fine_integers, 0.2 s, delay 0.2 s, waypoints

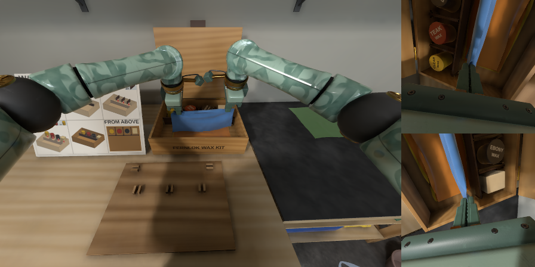R 691 -105 142, 33 0 -94, 94 1 33, 2. L 690 86 130, 33 0 -94, -94 0 -33, 2. Base. Head 0 42. Camera 215 0 437, 74 0 -67, 0 -100 0
69116,-10535,14190,20227,20530,3468,169,69016,8635,12990,-20408,20336,-3528,172,0,0,0,17,7317

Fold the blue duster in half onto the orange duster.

71790,-10526,16785,20504,20779,2951,0,71702,8632,15232,-20268,20195,-3783,0,1,84,1,12,7317
